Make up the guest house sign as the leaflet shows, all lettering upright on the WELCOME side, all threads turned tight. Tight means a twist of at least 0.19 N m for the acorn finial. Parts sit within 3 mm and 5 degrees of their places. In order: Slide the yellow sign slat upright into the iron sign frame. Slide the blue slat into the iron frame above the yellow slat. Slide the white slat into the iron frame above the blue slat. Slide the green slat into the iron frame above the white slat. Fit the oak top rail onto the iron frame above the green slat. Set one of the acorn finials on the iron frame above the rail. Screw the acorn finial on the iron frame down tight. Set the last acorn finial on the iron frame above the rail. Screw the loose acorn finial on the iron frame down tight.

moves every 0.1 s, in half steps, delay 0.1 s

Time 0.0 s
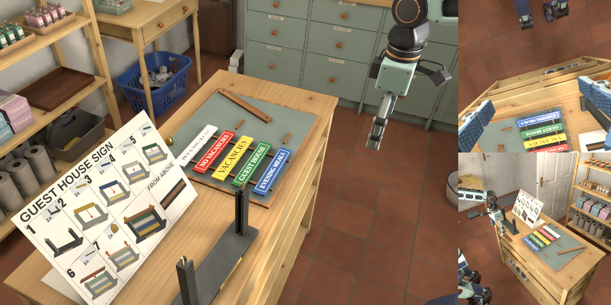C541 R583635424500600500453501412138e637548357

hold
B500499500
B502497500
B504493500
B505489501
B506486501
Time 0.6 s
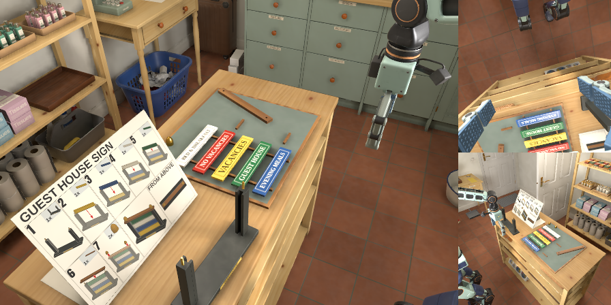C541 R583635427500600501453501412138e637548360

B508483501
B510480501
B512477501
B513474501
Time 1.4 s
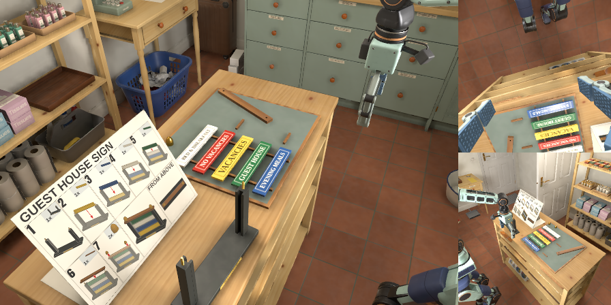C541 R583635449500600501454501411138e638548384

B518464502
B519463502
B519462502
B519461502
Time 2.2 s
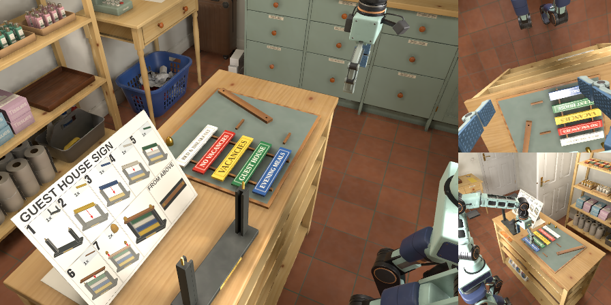C541 R582635485500600501455501411138e638548421

B518463502
B518464502
B517465502
B516467501
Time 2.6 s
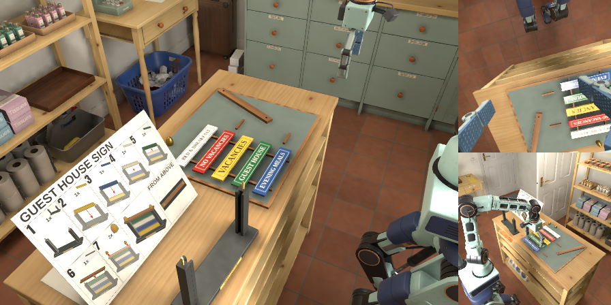C541 R582635502500600501455501411138e638548439

B515470501
B514472501
B513474502
B512477501
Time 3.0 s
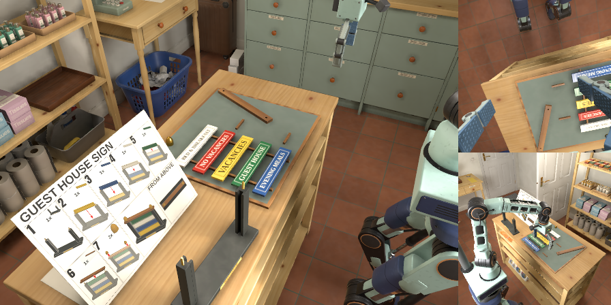C541 R582635517500600500456500410138e638548452

B510479501
B508483501
B507486501
B506489501
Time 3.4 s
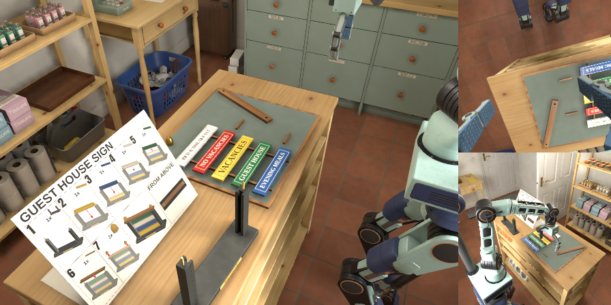C541 R582635526500600500456500410138e638548461

B504493500
B502496500
hold
hold
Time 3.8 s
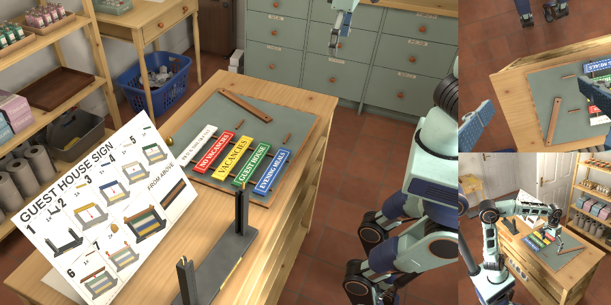C541 R582635529500600500456500410138e638548463

hold
R493506497500494500495
R483514495500488500485
R470524489500480500500
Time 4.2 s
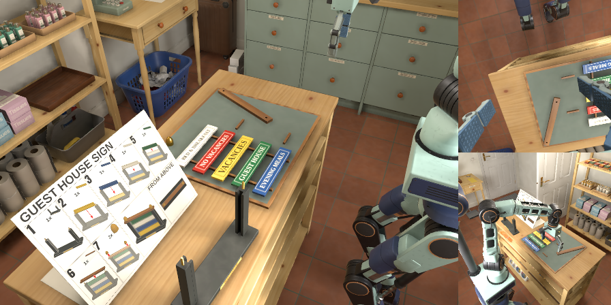C541 R580636528500600500460500408130e636548463

R460530486500474500480
R455536483500470500500
R449538483500466500480
R444540479500464500500
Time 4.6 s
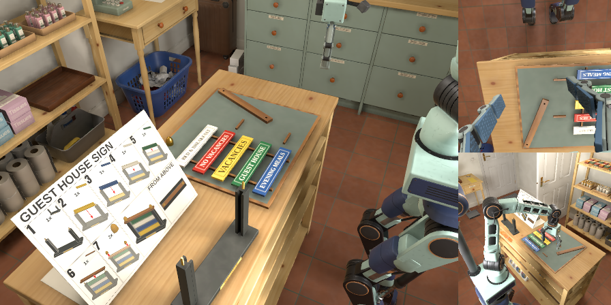C541 R570644524501600500482500402105e625550460

R443540476501464503480
R444540474501464503500
R443540476500464500480
R439540474500464500500
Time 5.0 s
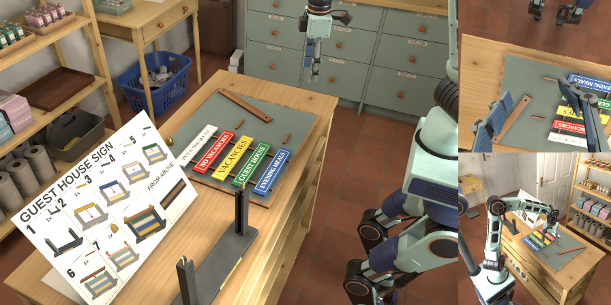C541 R558653519501600500509500400079e614553459

R437540474499464502480
R439540470499464502500
R436540471501464503486
R431540467501464503500e452526491
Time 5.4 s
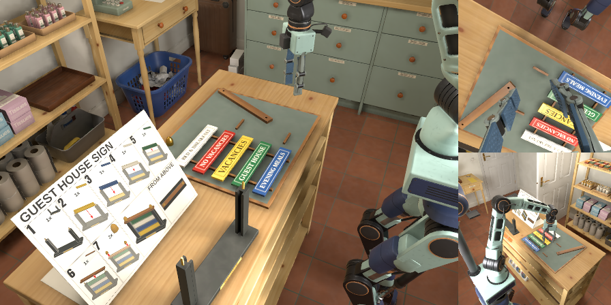C541 R544662513501600500536500407053e604558458

R431538467499464502500
R429540464499464502500
R429540462499464502500
R428540459499464502500
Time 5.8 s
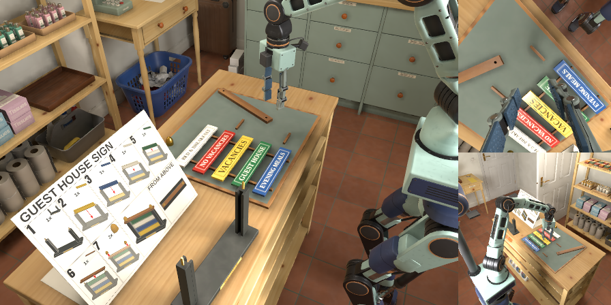C541 R528670505501600500560499420053e593565457

R425540456502464501500
R425542451502464501500
R426540449499464502500e454542490
R433536452499468502500
